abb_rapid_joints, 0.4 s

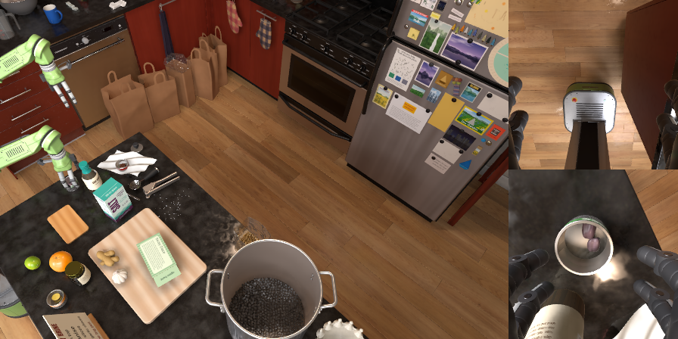R joints 18 -20 71 51 45 -127 -35, 465 -323 56, 0 0 -100, 47 88 0, 82, tips 18 -49 148, 18 49 148, -18 49 148, -18 -49 148. L joints -21 47 29 35 123 145 -126, 635 -17 221, 0 0 -100, 0 -100 0, 126, tips 18 74 147, 18 -74 147, -18 -74 147, -18 74 147. Torso joints 845. Base. Camera 396 -1518 1324, 43 43 -79, 73 -68 2
T_ROB_R: MoveAbsJ [18.1,-20.4,71.4,50.7,45.0,-126.7,-34.8], vmax, fine, tool0;
T_ROB_R: g_MoveTo 82.0;
T_ROB_R: Set_thumb [17.9,-49.0,147.5];
T_ROB_R: Set_index [18.4,49.0,147.8];
T_ROB_R: Set_middle [-18.4,49.0,147.8];
T_ROB_R: Set_ring [-18.4,-48.9,147.8];
T_ROB_L: MoveAbsJ [-21.2,46.9,29.4,34.9,122.6,144.5,-126.2], vmax, fine, tool0;
T_ROB_L: g_MoveTo 126.1;
T_ROB_L: Set_thumb [18.4,74.0,146.6];
T_ROB_L: Set_index [18.4,-74.1,146.5];
T_ROB_L: Set_middle [-18.4,-74.1,146.5];
T_ROB_L: Set_ring [-18.4,74.1,146.5];
Set_torso [845.1];
Set_base [0.0,0.0,0.0];

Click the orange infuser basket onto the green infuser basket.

T_ROB_R: g_MoveTo 126.1;
T_ROB_R: Set_thumb [18.9,-74.0,146.5];
T_ROB_R: Set_index [18.4,74.0,146.8];
T_ROB_R: Set_middle [-18.4,74.0,146.8];
T_ROB_R: Set_ring [-18.4,-73.9,146.8];
